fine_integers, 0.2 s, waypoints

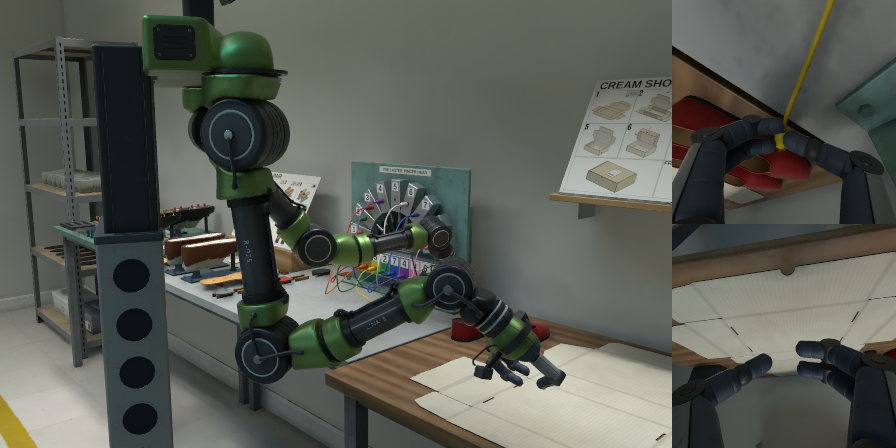R 516 -440 124, 55 20 -81, -35 94 0, 23, tips 0 -20 130, 12 20 130, -12 20 130. L 739 209 35, 14 -30 -94, 62 77 -15, 2, tips 0 8 126, 12 -8 131, -12 -14 130. Base. Camera -95 -1270 564, 30 94 -17, 95 -31 -1
51640,-44014,12390,-4459,24844,1446,2282,0,-2024,12961,1151,1964,13035,-1152,1972,13021,73868,20949,3489,9232,27342,-3555,174,0,767,12562,1151,-794,13057,-1152,-1441,13049,0,0,0

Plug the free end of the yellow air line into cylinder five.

51646,-44012,12386,-4461,24844,1441,2289,0,-2017,12966,1152,2043,13050,-1151,1949,13048,73868,20948,3493,9231,27343,-3553,0,0,-659,11587,1152,544,12133,-1152,96,12162,5,2,-1
